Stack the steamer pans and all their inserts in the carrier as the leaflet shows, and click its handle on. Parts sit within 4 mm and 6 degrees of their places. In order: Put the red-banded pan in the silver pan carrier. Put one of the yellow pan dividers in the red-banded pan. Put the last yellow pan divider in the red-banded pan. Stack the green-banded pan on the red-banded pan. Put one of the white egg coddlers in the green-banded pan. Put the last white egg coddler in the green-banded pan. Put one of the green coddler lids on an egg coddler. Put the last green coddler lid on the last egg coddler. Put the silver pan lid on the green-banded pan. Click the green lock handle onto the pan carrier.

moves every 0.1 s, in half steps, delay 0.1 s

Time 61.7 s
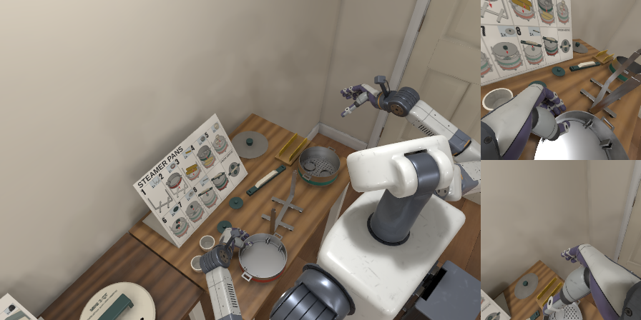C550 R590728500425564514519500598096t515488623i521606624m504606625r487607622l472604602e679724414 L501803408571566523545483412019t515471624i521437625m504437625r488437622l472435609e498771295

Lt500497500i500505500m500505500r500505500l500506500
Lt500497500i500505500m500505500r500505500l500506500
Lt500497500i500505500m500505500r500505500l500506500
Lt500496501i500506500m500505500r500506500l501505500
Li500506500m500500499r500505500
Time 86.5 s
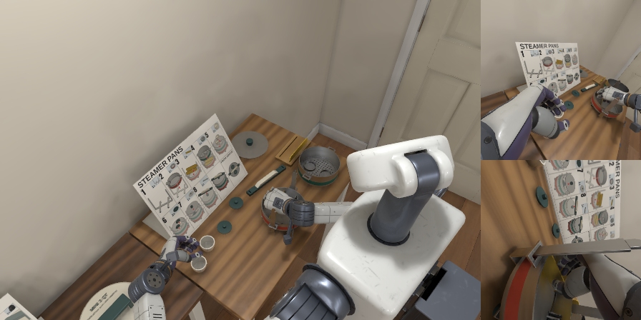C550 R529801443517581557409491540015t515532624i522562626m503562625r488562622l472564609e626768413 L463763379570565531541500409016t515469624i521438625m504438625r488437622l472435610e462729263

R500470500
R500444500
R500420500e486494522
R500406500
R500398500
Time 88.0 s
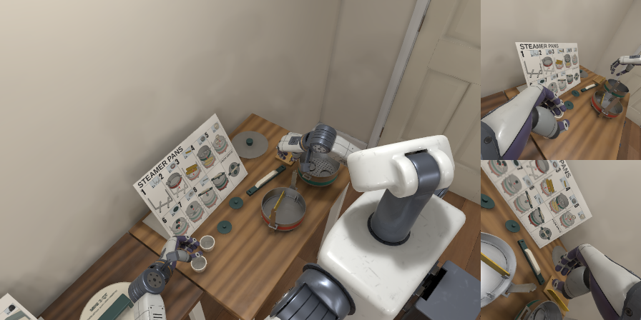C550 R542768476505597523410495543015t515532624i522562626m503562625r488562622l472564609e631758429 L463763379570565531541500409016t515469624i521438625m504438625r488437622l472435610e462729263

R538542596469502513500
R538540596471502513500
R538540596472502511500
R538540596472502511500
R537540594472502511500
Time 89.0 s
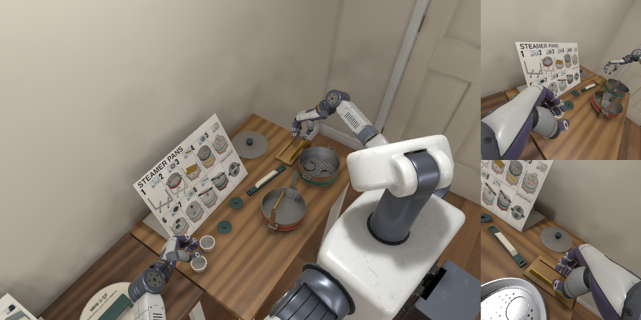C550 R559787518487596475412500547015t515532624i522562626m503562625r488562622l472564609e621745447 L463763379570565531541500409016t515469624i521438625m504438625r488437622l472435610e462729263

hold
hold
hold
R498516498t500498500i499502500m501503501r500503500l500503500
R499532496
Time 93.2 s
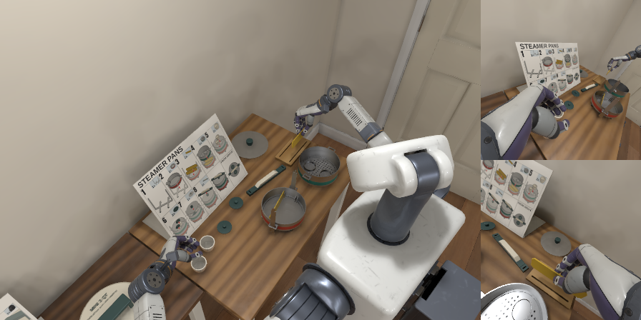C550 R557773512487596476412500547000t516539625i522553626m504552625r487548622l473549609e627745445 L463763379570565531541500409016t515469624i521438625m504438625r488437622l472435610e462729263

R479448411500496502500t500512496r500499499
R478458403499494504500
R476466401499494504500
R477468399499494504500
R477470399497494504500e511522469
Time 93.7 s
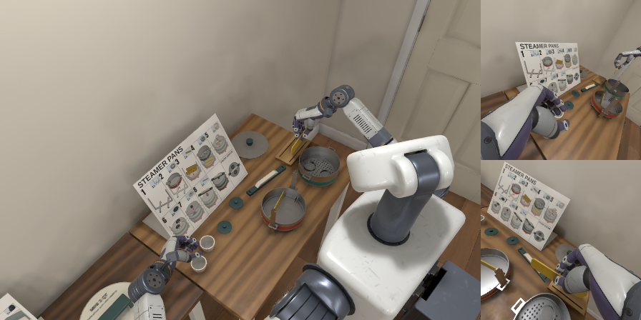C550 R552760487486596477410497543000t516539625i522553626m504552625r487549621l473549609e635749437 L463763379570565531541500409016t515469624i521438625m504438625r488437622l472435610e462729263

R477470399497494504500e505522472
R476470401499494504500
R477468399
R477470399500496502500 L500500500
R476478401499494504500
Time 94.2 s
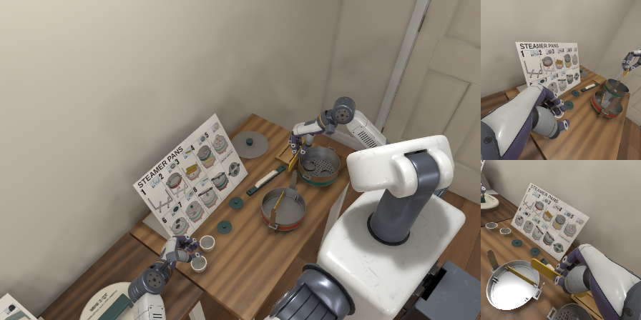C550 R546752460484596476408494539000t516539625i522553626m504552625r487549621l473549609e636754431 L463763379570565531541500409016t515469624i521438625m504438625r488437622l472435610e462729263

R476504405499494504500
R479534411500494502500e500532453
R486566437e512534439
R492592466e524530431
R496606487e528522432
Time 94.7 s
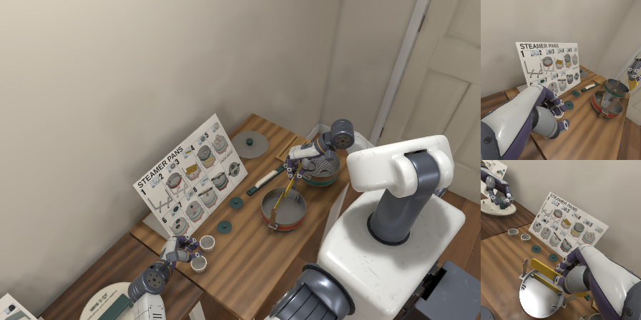C550 R541758439483596476407492535000t516539625i522553626m504552625r487549621l473549609e637760422 L463763379570565531541500409016t515469624i521438625m504438625r488437622l472435610e463729263

R500608498e527516440
R502604500500500502500e521512447
R500594500m501499499r501498499e514510456
R500574500e507506469
R500552500e503504480
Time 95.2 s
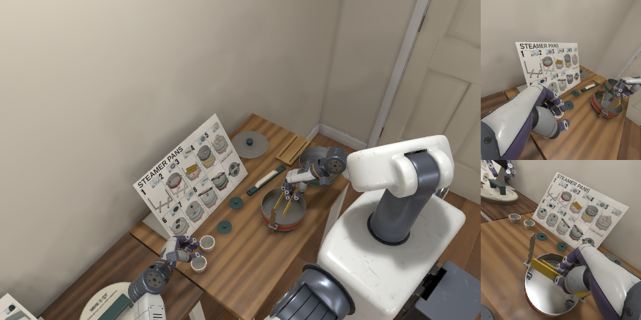C550 R541787437483595475407492535000t516539625i522553626m504552624r487549622l473549609e643764406 L463763379570565531541500409016t515469624i521438625m504438625r488437622l472435610e462729263

R500528500e502502490
Re501502496
hold
hold
R500500500499500496500
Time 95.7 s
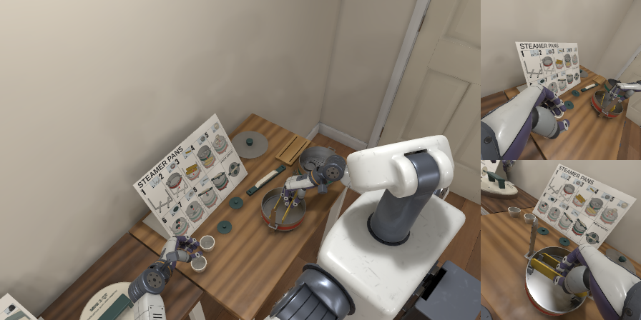C550 R541792437482595475407492535000t516539625i522553626m505552624r487549622l473549609e643765404 L463763379570565531541500409016t515469624i521438625m504438625r488437622l472435610e462729263

hold
R500504502499500496500
R502506500
R502508500500500500500
R500510500
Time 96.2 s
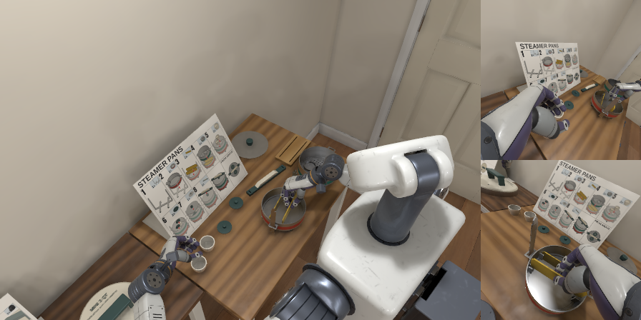C550 R541793437485596475406495535000t516539625i522553626m505552624r487549622l473549609e642765405 L463763379570565531541500409016t515469624i521438625m504438625r488437622l472435610e462729263

hold
hold
hold
R500508500
R500518500
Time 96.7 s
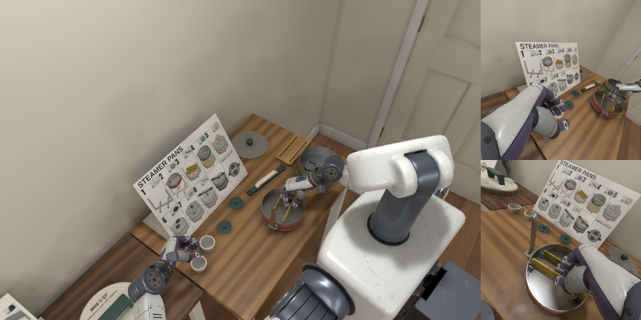C550 R541795437485596475406494535000t516539625i522553626m505552624r487549622l473549609e642765405 L463763379570565531541500409016t515469624i521438625m504438625r488437622l472435610e462729263

R500524500
R500524498
R500518498
R500514500
R500508500
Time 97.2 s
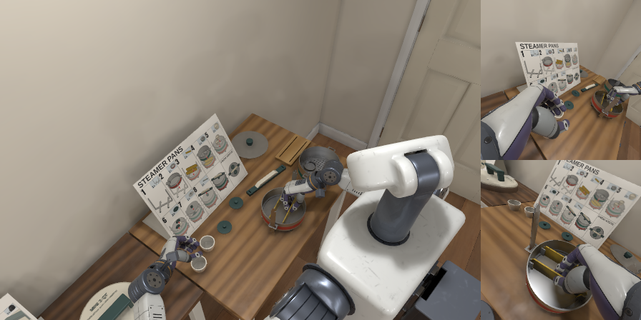C550 R541800437485596475406495535000t516539625i522553626m505552624r487549622l473549609e643765403 L463763379570565531541500409016t515469624i521438625m504438625r488437622l472435610e462729263

hold
hold
Rt500506498i499495498r500499500
Rt499500500i500499500m500499500r500499500
Rt500498500i500502500m500502500r500502500l500502500
Rt500496500i500504500m500505500r500505500l500505500
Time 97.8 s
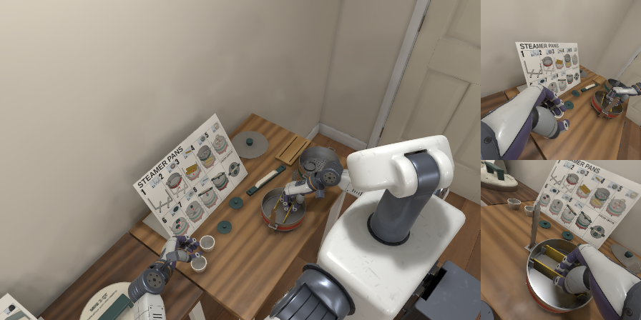C550 R541801437485596475406494535000t516538625i521553626m505552624r487549622l473549609e643765403 L463763379570565531541500409016t515469624i521438625m504438625r488437622l472435610e462729263

Rt500493499i500513500m500509500r500510500l499513501
Ri500508500m500507501r500509499l499510500
Rt500497500i500504499r500508500l500507500
Rm500502500l500504500
Rt500501500m499501500l500503500
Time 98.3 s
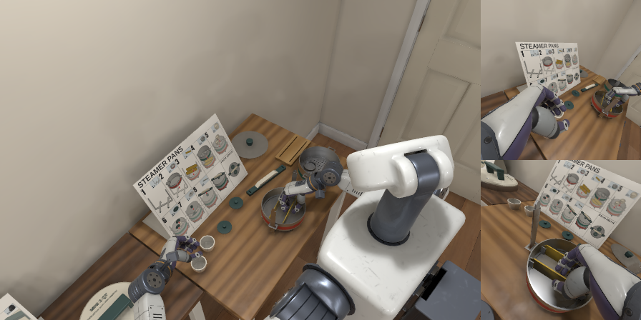C550 R541801437485596475406495535016t515531624i521563626m505560625r487560621l472561609e643765403 L463763379570565531541500409016t515469624i521438625m504438625r488437622l472435610e462729263

Ri500499500
hold
hold
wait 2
R500490500
R500470500
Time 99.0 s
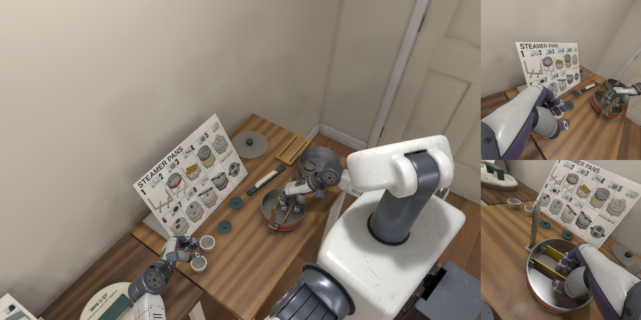C550 R541800437485596475406494535015t515531624i521561625m504561625r487562622l472564609e643765403 L463763379570565531541500409016t515469624i521438625m504438625r488437622l472435610e462729263

R500442500
R500418500
R500402500e490492535
R500394502e483492542
R503394507498500500500e481488550
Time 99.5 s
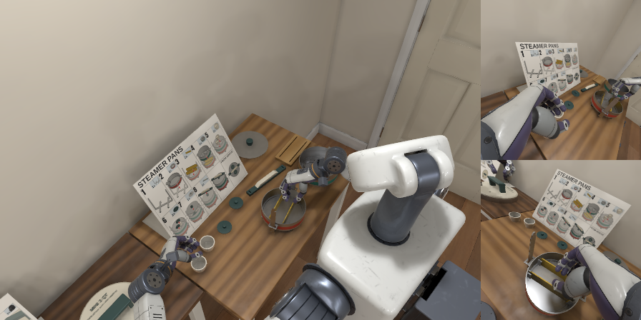C550 R541781437485596475407494535015t515531624i521561625m504561625r487562622l472564609e642764409 L463763379570565531541500409016t515469624i521438625m504438625r488437622l472435610e462729263

R507398517496504501500
R518414540491510503500
R533446569485520506500
R542484588481526507500
R547514593479526506500e514500490
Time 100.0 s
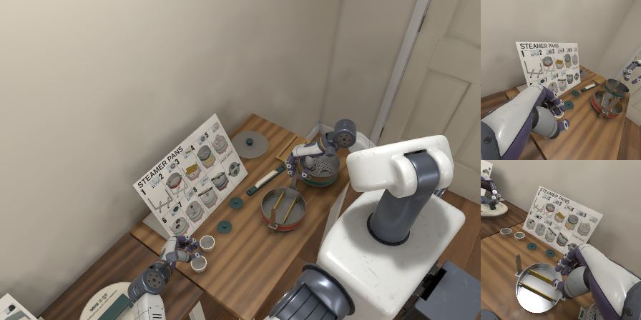C550 R546759448479593469411495546015t515531624i521561625m504561625r487562622l472564609e640760420 L463763379570564531541500409016t515469624i521438625m504438625r488437622l472435610e463729263

R547532595481526507500
R545540595481528507500
R545542595481528507500
R547540595483528507500
R547538593483528507500
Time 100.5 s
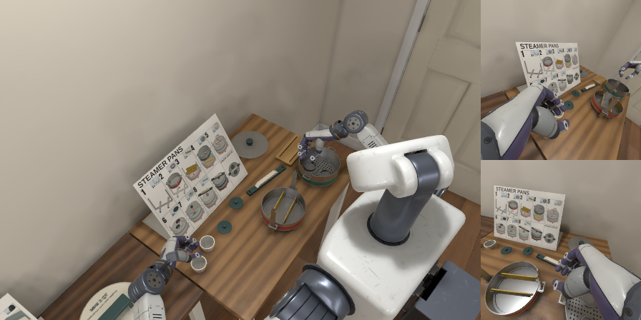C550 R557768473464584459425500567015t515531624i521561625m504561625r487562622l472564609e642759419 L463763379570565531541500409016t515469624i521438625m504438625r488437622l472435610e463729263

R547540593481528507500
R545540595483528507500
R545540593483528505500
R545538591483528505500
R542538586483526505500
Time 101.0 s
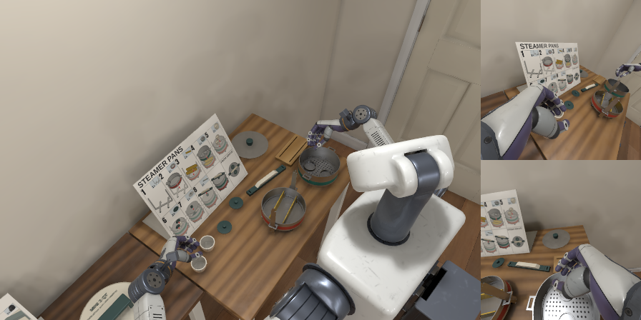C550 R570779501446572457447510584015t515531624i521561625m504561625r487562622l472564609e638757426 L463763379570565531541500409016t515469624i521438625m504438625r488437622l472435610e463729263

R536532575485522506500
R528524560489518504500
R518516536494512501500
R506506513
R500500502
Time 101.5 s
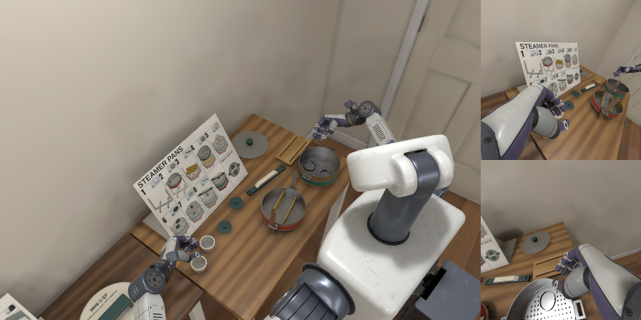C550 R576785514438566458458517589015t515531624i521561625m504561625r487562622l472564609e634754433 L463763379570565531541500409016t515469624i521438625m504438625r488437622l472435610e462729263

hold
hold
R494516497t500494500i500507500m500507500r500507500l500507500
R491530494
R487540492
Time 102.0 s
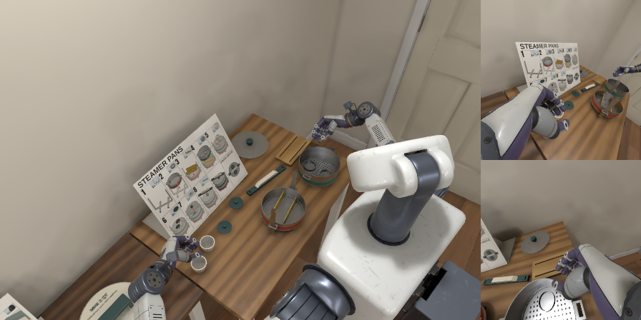C550 R575787514438566458458517589021t515529624i521565625m504565625r487566622l472568609e633754433 L463763379570565531541500409016t515469624i521438625m504438625r488437622l472435610e462729263

R486542489
R484542489
R486538489
R489530494
R493522495
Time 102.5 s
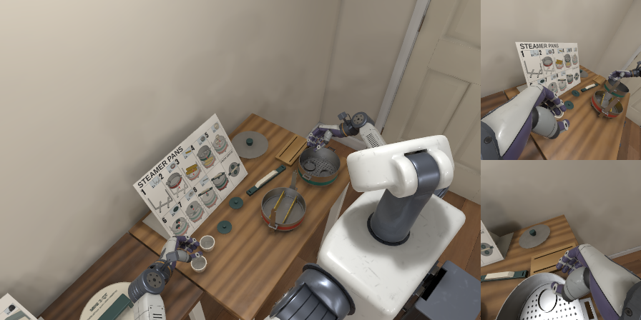C550 R572798511438566458458517589028t515526624i521568625m504568625r487569622l472571609e629758430 L463763379570565531541500409016t515469624i521438625m504438625r488437622l472435610e462729263

R494512497
R498504498
R500500500
hold
Rt500505500i500496500m500496500r500495500l500495500
hold
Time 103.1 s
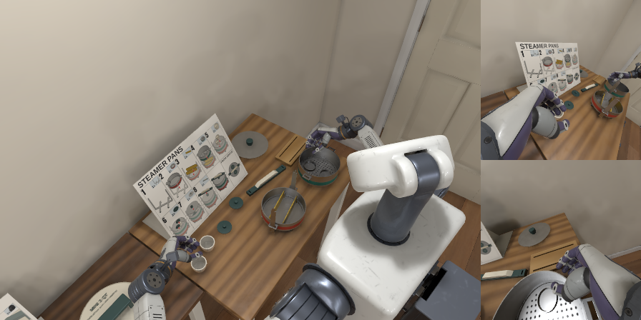C550 R571800511438566458458517589026t515527624i521567625m504567625r487568622l472570609e629758430 L463763379570565531541500409016t515469624i521438625m504438625r488437622l472435610e462729263

Ri500496500m500496500r500495500l500495500
Rt500504500i500495500m500496500r500495500l500495500
Rm500496500r500495500l500495500
Rt500504500i500495500m500495500r500495500l500495500
Rt500504500i500495500m500495500r500495500l500495500
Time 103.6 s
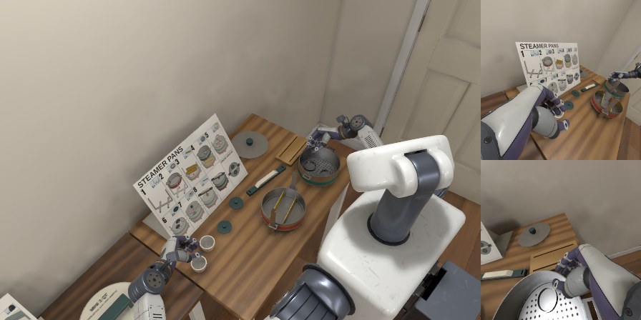C550 R571799511438566458458517589012t515533624i521560625m504560625r487559622l472561609e629758430 L463763379570565531541500409016t515469624i521438625m504438625r488437622l472435610e462729263

Rt500504500i500495500m500495500r500495500l500495500
Rt499504500i500495500m500495500r500494500l501495500
Rt499504500i500495500m500495500r500495500l501495500
Rt500504500i500499500m500497500
Rt500503499i499498499m501499499r500496500l500496500
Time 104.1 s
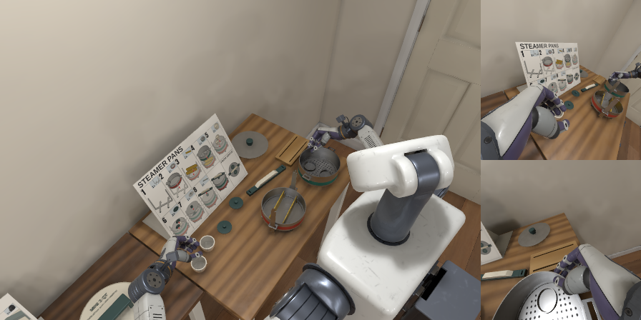C550 R571799511438566458458517589002t515538625i522554626m503554626r487552622l473554609e629758430 L463763379570565531541500409016t515469624i521438625m504438625r488437622l472435610e462729263

Rt501510496i499494497m501498498r501498499
Rt502516493i499490496m501496497r501496498
R500498500t502518493i499490496m500496498
R500484500r500497499
R500466500
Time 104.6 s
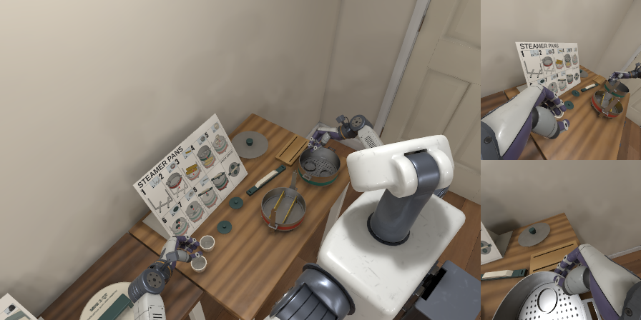C550 R571799511438566458458517589000t515539624i521553625m504554624r487551622l473551609e629758430 L463763379570565531541500409016t515469624i521438625m504438625r488437622l472435610e462729263

R502452500
R502446500i500492497r501495498
R500446500
R500452500i500493497r502493497
R500472500
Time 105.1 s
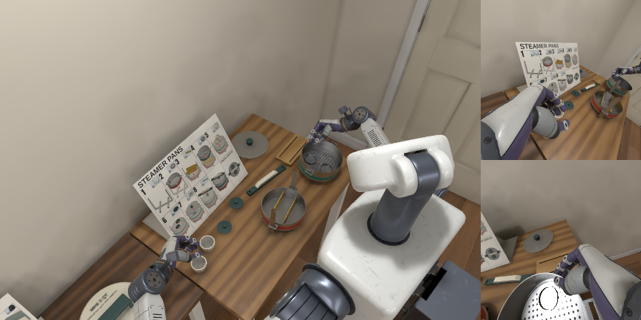C550 R571786511438567459458516589000t514539624i521552625m504554625r487553623l473551609e633756430 L463763379570565531541500409016t515469624i521438625m504438625r488437622l472435610e462729263

R500490500
hold
hold
R500474500498500500500
R500444500
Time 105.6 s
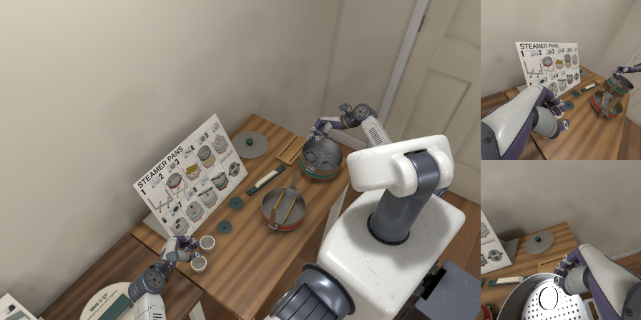C550 R571784511438566458458517589000t514538624i521552625m504554625r487553623l473551609e633756430 L463763379570565531541500409016t515469624i521438625m504438625r488437622l472435610e462729263

R502418500t504518493i499494498
R500404498
R493396491
R483400481496498499500e503484519
R466416464496496497500
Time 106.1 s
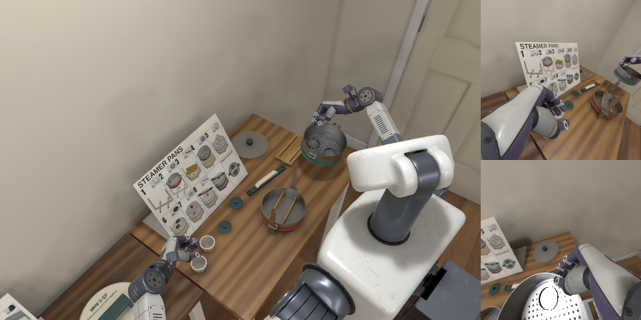C550 R569758509438567458458517589000t515538624i521552625m504554625r487553623l473551609e636751435 L463763379570565531541500409016t515469624i521438625m504438625r488437622l472435610e462729263

R450432447494494497500
R441460431494494497500
R434480424495492495500
R428494421495492495500
R430496423494492497500
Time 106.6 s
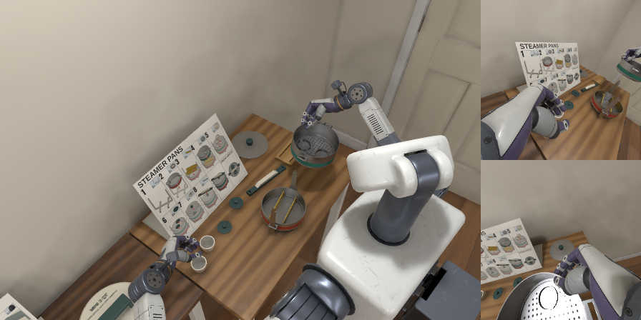C550 R553748490444568453454522586000t515539624i521552625m504554625r487553623l473551609e634753434 L463763379570565531541500409016t515469624i521438625m504438625r488437622l472435610e462729263

R430498421494492497500
R430498421495492495500
R428502421495492495500m500496499r501492496
R430508423495492495500
R435528428495492495500e463522481
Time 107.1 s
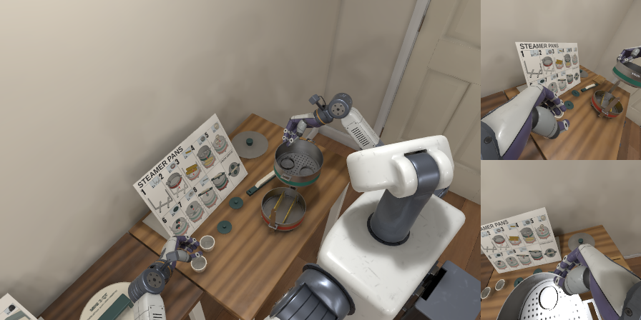C550 R535749469450568446449527581000t515539624i521553625m504554625r487552622l473551609e626757432 L463763379570565531541500409016t515469624i521438625m504438625r488437622l472435610e462729263

R444548438495494495500e469528470
R463566457496496497500
R482576477
R493568491
R500552498
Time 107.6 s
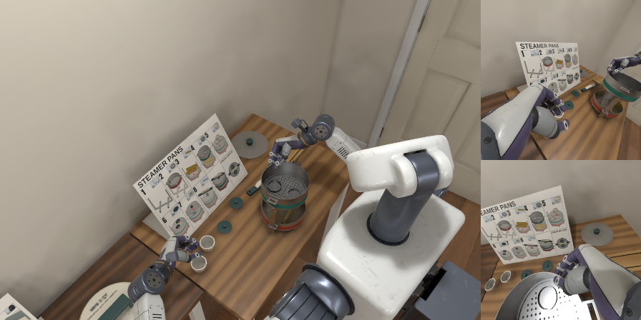C550 R526765459453568444446529579000t515539624i521553625m504554625r487551622l473551609e623762425 L463763379570565531541500409016t515469624i521438625m504438625r488437622l472435610e463729263

R502526500
R500508500498500500500
hold
hold
R502496500500496498500
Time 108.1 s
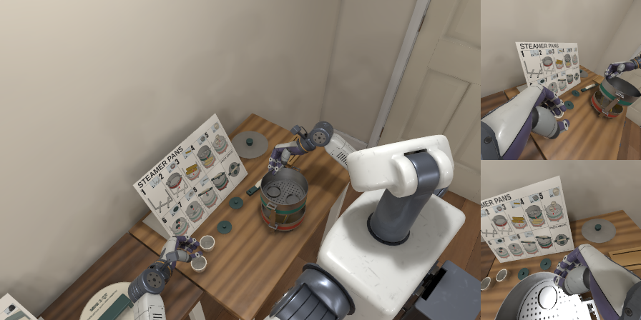C550 R526770459453568443446529579000t515539624i521553625m504554625r487552622l473551609e624764422 L463763379570565531541500409016t515469624i521438625m504438625r488437622l472435610e463729263

R502496500502492498500
R500496500502492500500
hold
R500498500
hold
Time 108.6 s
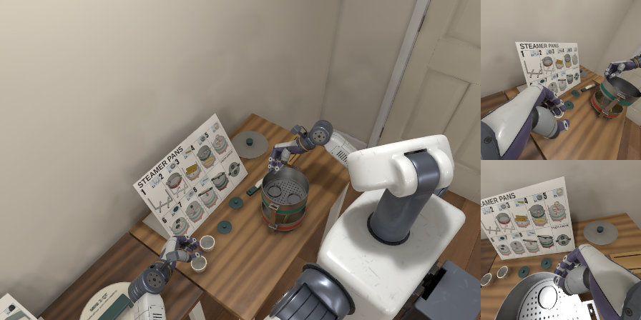C550 R526770458456569443443528577000t515539624i521553625m504554625r487552622l473551609e624763423 L463763379570565531541500409016t515469624i521438625m504438625r488437622l472435610e463729263

hold
R500500500
R500504500498500498500
R500508500
R500514500
R500520500
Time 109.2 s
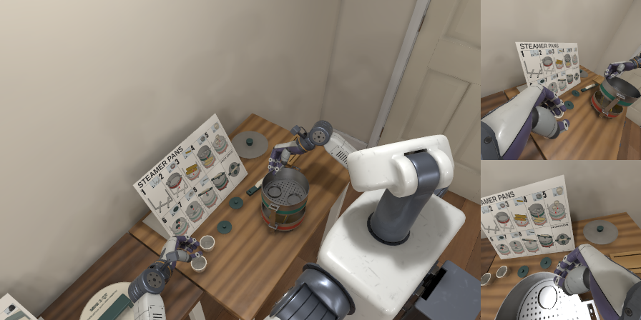C550 R526771459456569442443528577000t515539624i521553625m504554625r487552622l473551609e624764423 L463763379570565531541500409016t515469624i521438625m504438625r488437622l472435610e463729263

R500524500
R500528500t504518493i500495498r501494497
R502534500
R502532500
R500528500
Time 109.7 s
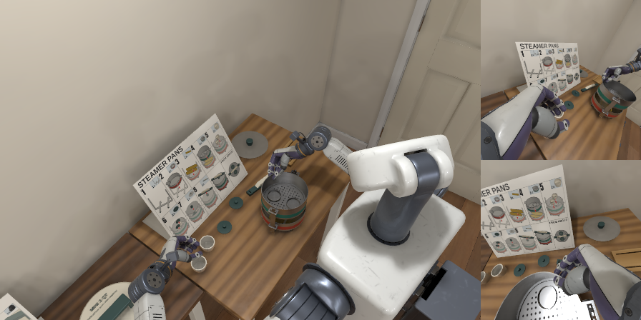C550 R526778459456569442443528577000t515539624i521553625m504554625r487551622l473551609e625765421 L463763379570565531541500409016t515469624i521438625m504438625r488437622l472435610e463729263

R500526500
R500522498
R500514498
R500510500
hold
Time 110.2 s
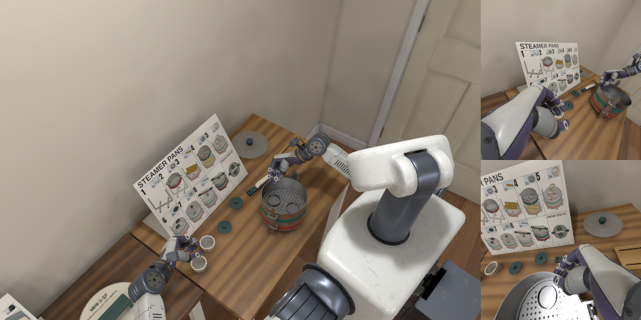C550 R526785458456569442443528577000t515539624i521553625m504554625r487551622l473551609e625766418 L463763379570565531541500409016t515469624i521438625m504438625r488437622l472435610e463729263

hold
hold
R500498500
R500496498502498498500
R500492498
R502492500502500500500
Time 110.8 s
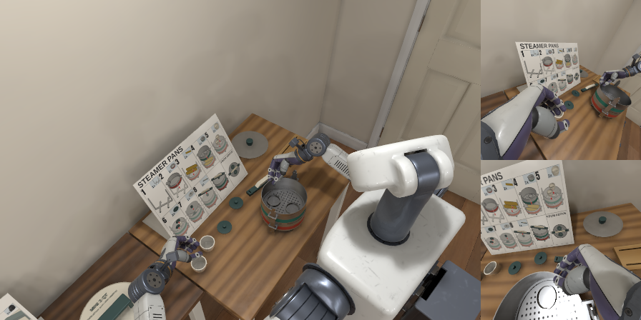C550 R526785459457570443443528577000t515539624i521553625m504554625r487551621l473551609e625766418 L463763379570565531541500409016t515469624i521438625m504438625r488437622l472435610e463729263

R500496500m500495497r501495498
R500504500
R500506500
R500506500
hold
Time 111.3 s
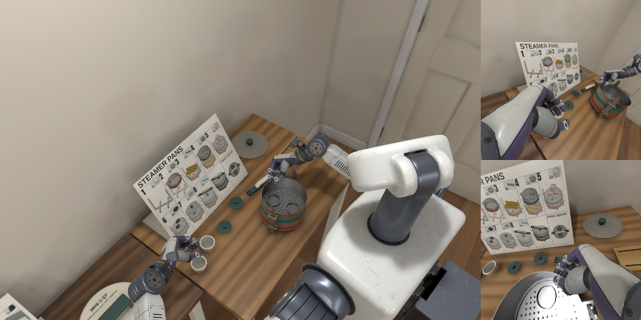C550 R526785459457570444442526577000t515539624i521553625m503554625r487551621l473551609e626766418 L463763379570565531541500409016t515469624i521438625m504438625r488437622l472435610e463729263

hold
R502500498
hold
R502500500t502517493m501496498
R504500501
hold
R502502500
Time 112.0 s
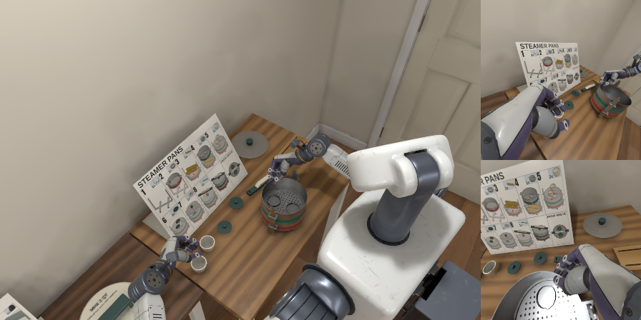C550 R526785459457570444442526577000t516539624i522553625m504554625r487551621l473551609e626766418 L463763379570565531541500409016t515469624i521438625m504438625r488437622l472435610e463729263

hold
hold
R500500502
hold
hold
R498500500
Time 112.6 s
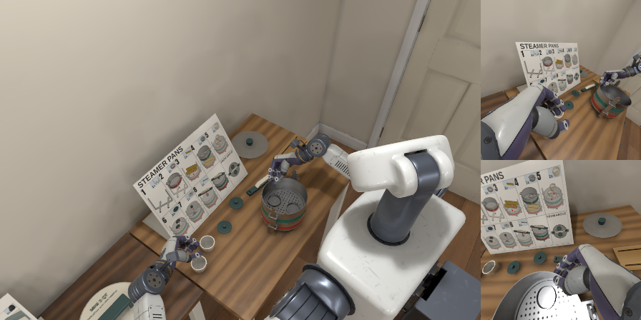C550 R526785459457570444442526577000t516539624i522553625m504554625r487551621l473551609e626766418 L463763379570565531541500409016t515469624i521438625m504438625r488437622l472435610e463729263

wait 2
R500502500500500500500t501513496i499496499m500497499r501496498
Rt500504499i500499500m500499500r500499499
Rt500499500i500501500m500501500r500501500l500501500
Rt500497500i500503500m500503500r500504500l500504500
Rt500496500i500505500m500505500r500505500l500506500
Rt500494500i500508500m500507500r500511500l500513500
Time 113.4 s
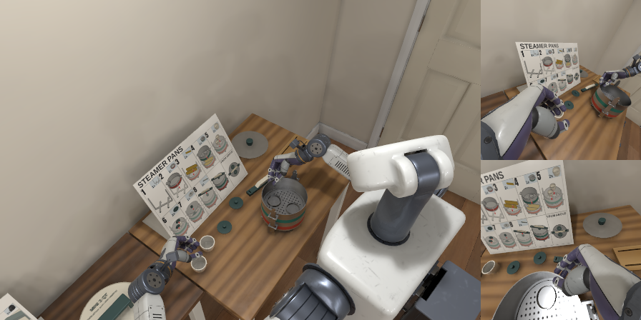C550 R526785459457571444442526577006t516535624i521556625m504557625r487554621l473554609e626766418 L463763379570565531541500409016t515469624i521438625m504438625r488437622l472435610e463729263

Rt500496500i500506500l498510500
Rl500507500
Rr501502500
hold
hold
hold
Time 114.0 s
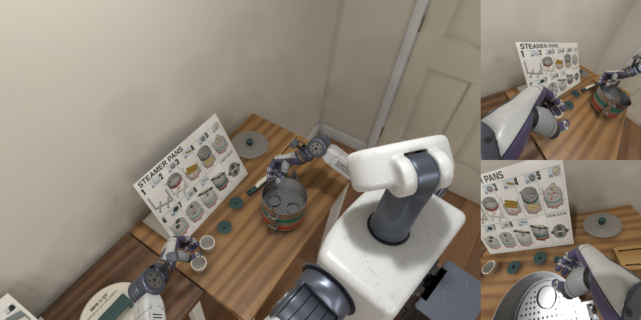C550 R526785459457570444442526577016t516531624i521562625m504562625r488563621l473565609e626766418 L463763379570565531541500409016t515469624i521438625m504438625r488437622l472435610e463729263

R500498500
R500488500
R500476500
R500468500
R500464500
R500476500
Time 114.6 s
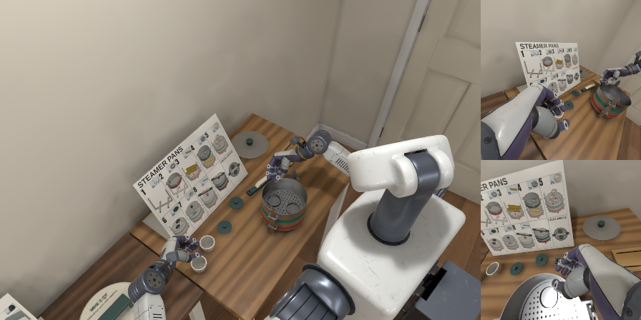C550 R526780459457570444443526577016t516531624i521562625m504562625r488563621l473565609e626765419 L463763379570565531541500409016t515469624i521438625m504438625r488437622l472435610e463729263

hold
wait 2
Rt499499501i500502501m500501501
Rt499490502i500513503m500507502r500495498l500499500
Rt499475502i501527502m501521503r501483485l503488494
Rt500464499i502535498m502533501r502477466l507476479
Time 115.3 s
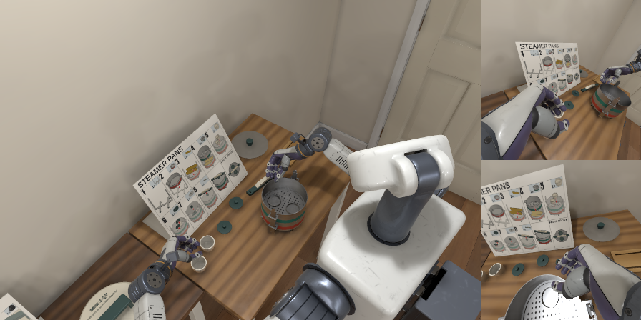C550 R526778459457570444442526577039t514520626i522577628m504571627r488555616l473561608e625764421 L463763379570565531541500409016t515469624i521438625m504438625r488437622l472435610e463729263

Rt501468497i502529496m502534499r502484453l507476460
Rm502523497r501496465l503489461
Rt500492498r500500485l500499476
Rr500501496l500501493
Rr500500498l500500498
